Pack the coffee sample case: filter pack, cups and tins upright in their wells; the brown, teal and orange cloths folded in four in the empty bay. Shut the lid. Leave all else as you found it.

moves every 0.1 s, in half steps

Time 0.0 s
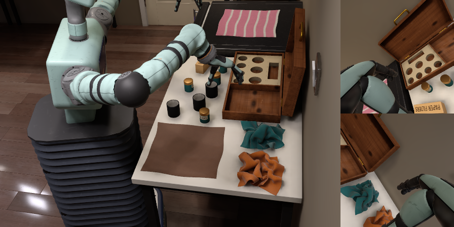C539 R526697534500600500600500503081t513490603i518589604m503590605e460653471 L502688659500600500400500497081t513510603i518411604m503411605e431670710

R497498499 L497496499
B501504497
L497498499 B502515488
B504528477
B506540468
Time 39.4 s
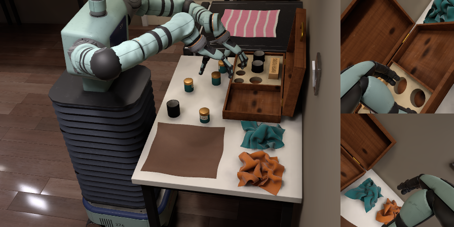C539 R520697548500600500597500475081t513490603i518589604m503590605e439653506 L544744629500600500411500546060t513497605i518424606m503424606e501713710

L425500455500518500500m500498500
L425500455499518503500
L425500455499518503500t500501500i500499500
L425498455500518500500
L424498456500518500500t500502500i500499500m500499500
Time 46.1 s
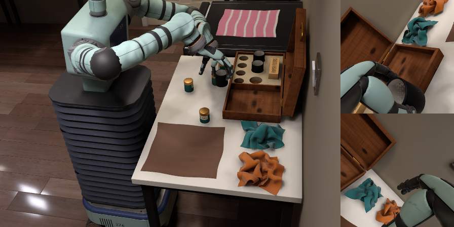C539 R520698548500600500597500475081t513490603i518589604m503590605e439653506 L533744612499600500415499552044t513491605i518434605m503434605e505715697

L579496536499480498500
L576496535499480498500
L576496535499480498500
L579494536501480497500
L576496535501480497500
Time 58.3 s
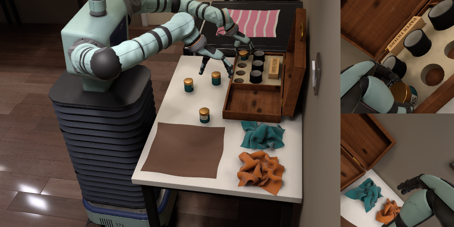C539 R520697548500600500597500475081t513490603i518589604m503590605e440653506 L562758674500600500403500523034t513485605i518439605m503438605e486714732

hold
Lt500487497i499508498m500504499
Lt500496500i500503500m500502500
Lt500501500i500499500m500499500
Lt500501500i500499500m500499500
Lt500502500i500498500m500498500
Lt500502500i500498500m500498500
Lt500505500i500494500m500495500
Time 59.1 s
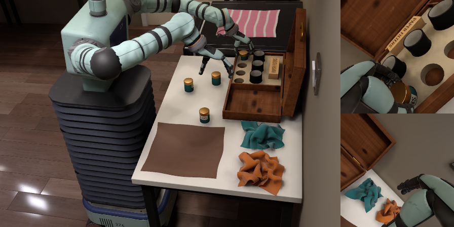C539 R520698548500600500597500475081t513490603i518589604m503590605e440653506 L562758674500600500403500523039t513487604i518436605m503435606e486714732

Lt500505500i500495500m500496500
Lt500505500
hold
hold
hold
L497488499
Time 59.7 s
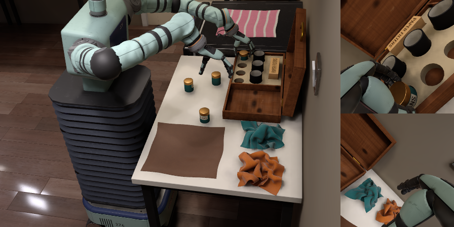C539 R520697548500600500597500475081t513490603i518589604m503590605e440653506 L562758674500600500403500523048t513492604i518431605m503431606e486714732

L497476499
L496462497t500498500
L493454495t500499500m500499500
L482456482t500499500
L467464467t500501500i499498500m500498500
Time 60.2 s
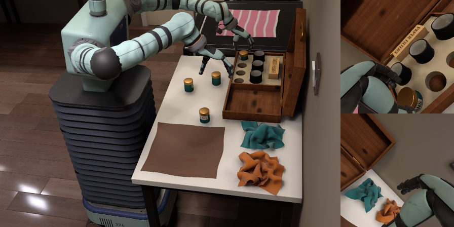C539 R520697548500600500597500475081t513490603i518589604m503590605e440653506 L560750672500600500403500523048t513491604i518431605m503431605e487709733

L453478452
L443494442t500502500i500498500m500498500
L439500439
L439500439t500502500i500498500m500498500
L439500439
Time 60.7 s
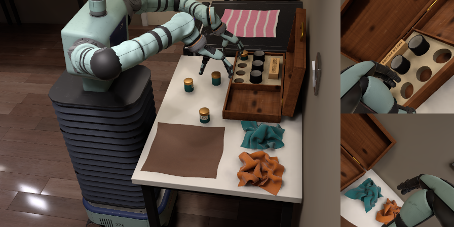C539 R520698548500600500597500475081t513490603i518589604m503590605e440653506 L545748657501600500403501523052t513493604i518429605m503428605e490711729

L439502437t500502500i500497500m500498500
L439502439t500502500m500498500
L442502440t500502500i500498500m500498500
L452514450
L463526463
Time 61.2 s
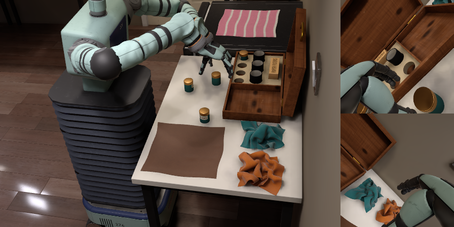C539 R520698548500600500597500475081t513490603i518589604m503590605e440653506 L530750640501600500403501523057t513495605i518426606m503426605e494718719

L476538479
L489542492
L496532500
L496520502
L498508501
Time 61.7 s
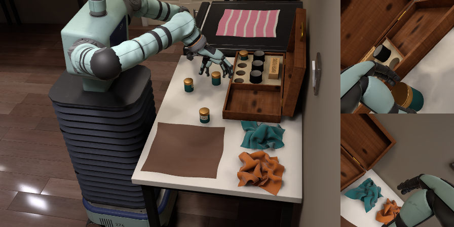C539 R520697548500600500597500475081t513490603i518589604m503590605e440653506 L527760637500600500403500523057t513496605i518426606m503426605e492724717

hold
L498498501
hold
Lt500497500i500502500m500503500
Lt500495500i500504500m500505500
Li500504500
Lt500495500i500504500m500505500
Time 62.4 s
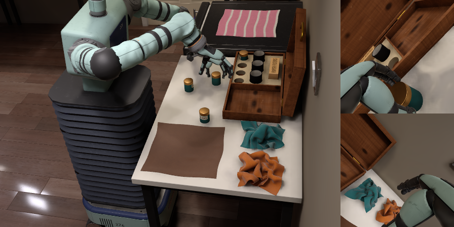C539 R520698548500600500597500475081t513490603i518589604m503590605e440653506 L527760637500600500403500523050t513492605i518429605m503430605e492724717

Lt500496500i500504500m500505500
Lt500496500i500505500m500505500
Lt500496500i500505500m500505500
Lt500496500i500505500m500506500
Lt500496500i500506500m500505500
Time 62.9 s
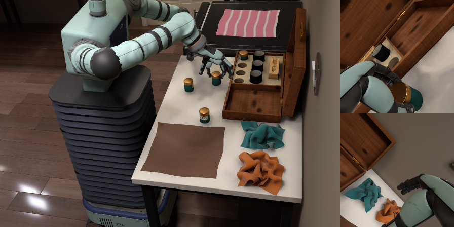C539 R520698548500600500597500475081t513490603i518589604m503590605e440653506 L527760637500600500403500523038t513487605i518436606m503436606e492724717

Lt500501500i500505500m500501500
Lt500499500i500501500m500502500
Lt500492499i500503499m500503499
Lt501485497i500507498m500505498
Lt501481497i500510498m501506498
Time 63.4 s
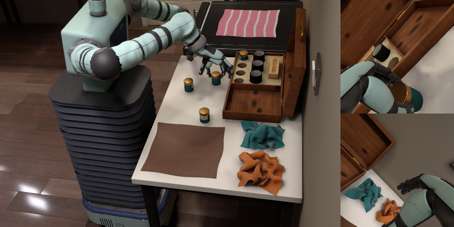C539 R520698548500600500597500475081t513490603i518589604m503590605e440653506 L527760637500600500403500523036t513487605i518438605m503438606e492724717

Lt501483497
Lt501483497i499510498m501508498
Lm500508498
hold
hold
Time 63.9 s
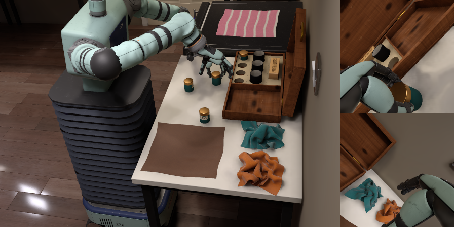C539 R520698548500600500597500475081t513490603i518589604m503590605e440653506 L527760637500600500403500523034t513485605i518439605m503438605e492724717

L498486501
L498472501
L500458500
L504446503
L515446512
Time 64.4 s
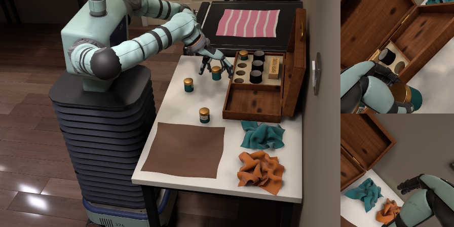C539 R520698548500600500597500475081t513490603i518589604m503590605e440653506 L528752638500600500403500523034t513485605i518439605m503439605e494720717

L532454524
L548472536
L561488545
L566496549
L565496548
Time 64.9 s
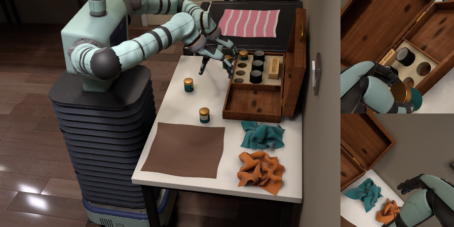C539 R520698548500600500597500475081t513490603i518589604m503590605e440653506 L542746648500600500403500523034t513485605i518439605m503439605e494714723

L565498548
L561500545
L550508537
L536518526
L518520513
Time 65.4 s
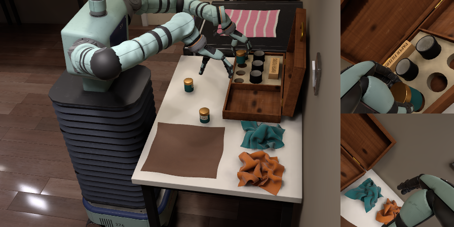C539 R520698548500600500597500475081t513490603i518589604m503590605e439653506 L557748658500600500403500523034t513485605i518439605m503439605e493712725

L502514504
L498508501
hold
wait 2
Lt500483496
L496498497
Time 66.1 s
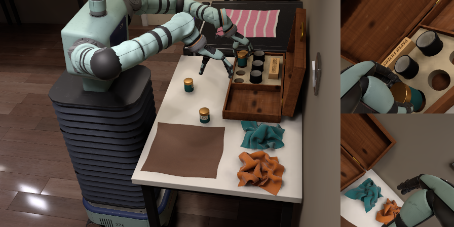C539 R520697548500600500597500475081t513490603i518589604m503590605e440653506 L559751659500600500403500523034t513485605i518439605m503439605e492714725

L495502498
L496504500
L497504499
L497506499
L498506501
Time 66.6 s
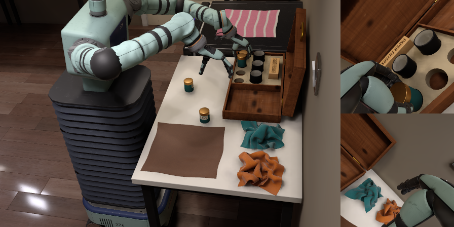C539 R520697548500600500597500475081t513490603i518589604m503590605e440653506 L558753659500600500403500523034t513485604i518439605m503438605e492715725

L498506501
L497508499
L497508499
L498508501
L498508501
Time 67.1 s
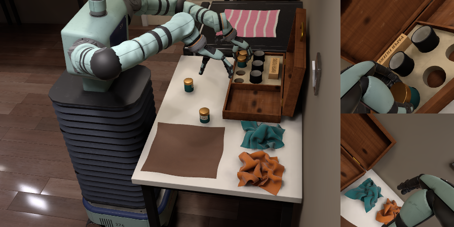C539 R520698548500600500597500475081t513490603i518589604m503590605e440653506 L558756659500600500403500523034t513485604i518439605m503438605e491716725

L497506499
L497504499
L498502501
hold
hold
L498498501t500486497i500509498m501506498
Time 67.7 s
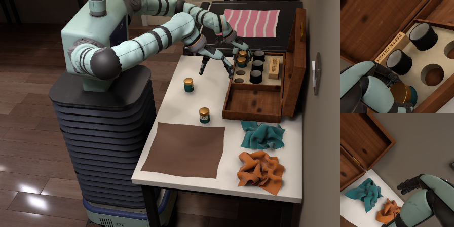C539 R520697548500600500597500475081t513490603i518589604m503590605e440653506 L558758659500600500403500523034t513485604i518439605m503438605e491717724

Lt500494499i500504499m500503499
Lt500501500i500499500m500499500
Lt500501500
Lt500501500i500498500m500498500
Lt500502500i500498500m500498500
Lt500504500i500495500m500495500
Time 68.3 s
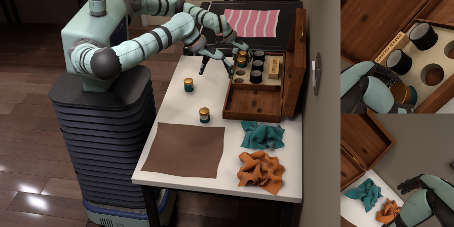C539 R520698548500600500597500475081t513490603i518589604m503590605e440653506 L558758659500600500403500523039t513488604i518437605m503436605e491717724

Lt500505500i500495500m500495500
Lt500503500
Lt499500500
Lt500499500
hold
Lt500499500
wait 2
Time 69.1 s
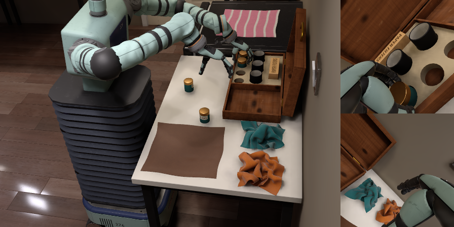C539 R520698548500600500597500475081t513490603i518589604m503590605e440653506 L558758659500600500403500523046t513490604i518432605m503431605e491717724

L497486499
L497476499
L495464498
L488454495500502500500i500499500
L475460490500506500500
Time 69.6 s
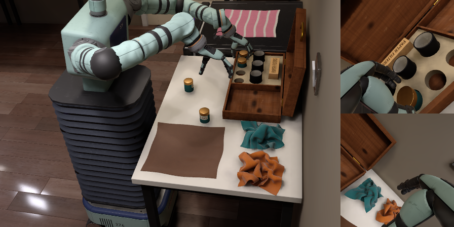C539 R520698548500600500597500475081t513490603i518589604m503590605e440653506 L556750658501600500403500524046t513490604i518431605m503431605e492714725

L462470483500512500500t500501500i500499500m501499500
L444484475498518501500
L429494467499524503500t500502500i500498500m500498500
L423498463501526502500
L420500462500526500500t500502500i500498500m500498500
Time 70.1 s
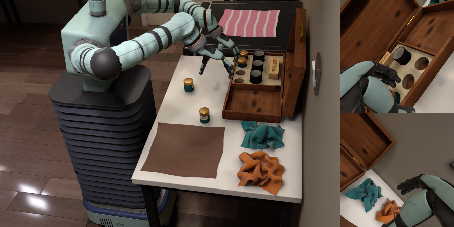C539 R520697548500600500597500475081t513490603i518589604m503590605e440653506 L539748650501600500410500543050t513492604i518429605m503429605e490713728

L420502462500526500500
L420502462501526502500t500502500i500498500
L417500461499526503500m500499500
L417500461499526503500t500502500i500498500m500498500
L420500462500526500500
